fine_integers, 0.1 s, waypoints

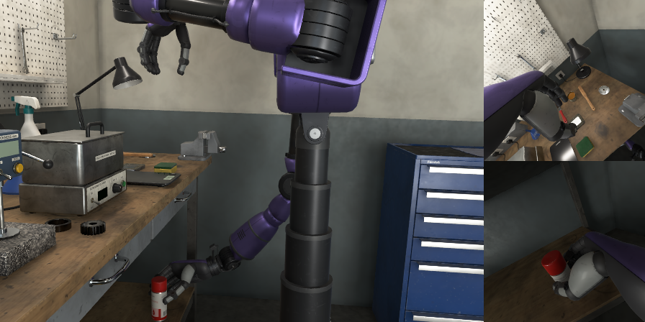R 591 -273 345, 48 72 -50, 83 -55 0, 59, tips 27 38 217, 36 123 220, 7 124 219, -22 118 213, -48 121 191. L 562 -281 1291, 0 -1 -100, -99 17 0, 77, tips 26 -30 217, 37 -134 219, 7 -133 219, -22 -134 213, -48 -138 191. Camera 124 1259 1193, 9 -98 -16, -100 -9 3
59141,-27281,34534,-20946,-11272,-12097,5871,2666,3848,21732,3636,12319,21957,706,12358,21918,-2160,11802,21286,-4802,12140,19092,56178,-28113,129082,20219,-23936,127,7727,2624,-3006,21738,3655,-13370,21925,722,-13335,21927,-2166,-13448,21286,-4771,-13827,19123

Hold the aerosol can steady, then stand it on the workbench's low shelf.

59087,-27296,34390,-20923,-11169,-12053,6201,2680,3595,21745,3642,12544,21953,725,12574,21926,-2161,12102,21286,-4802,12440,19092,56247,-28132,129069,20111,-24081,252,7785,2639,-2949,21738,3651,-13366,21928,719,-13327,21929,-2162,-13452,21281,-4773,-13846,19122
